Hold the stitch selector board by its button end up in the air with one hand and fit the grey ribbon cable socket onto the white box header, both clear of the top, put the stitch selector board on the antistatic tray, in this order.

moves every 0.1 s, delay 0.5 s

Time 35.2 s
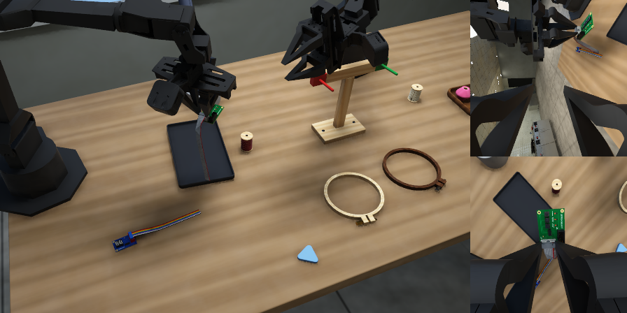C545 R475639414498600509594505465016 L517610410427533440523594524039

R500540533500499500500
R500535529
R501528525
R501522521
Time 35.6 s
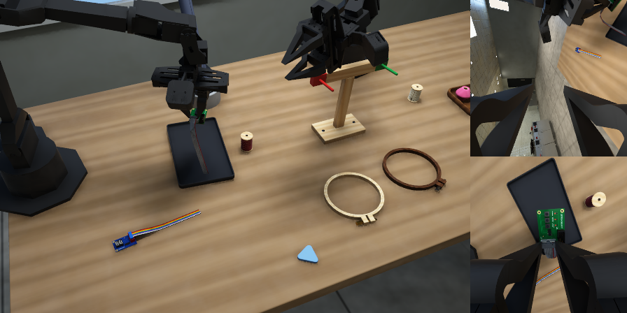C545 R471654428493600500599507488016 L517610410427533440523594524039

R501515516500500499500
R501509511
R501504507
hold
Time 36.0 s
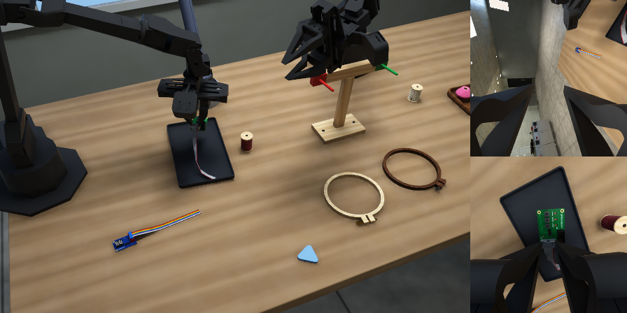C545 R470666437493600499599507489016 L517610410427533440523594524039

hold
R501499501
hold
R501501502
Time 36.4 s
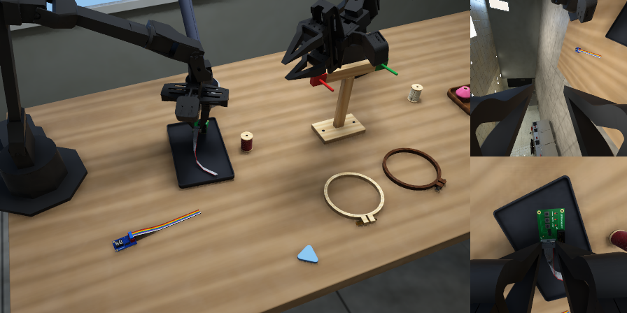C545 R470672443493600499599507489016 L517610410427533440523594524039

R501506504500500498500
R501512506
R500517506499500497500
R500517505
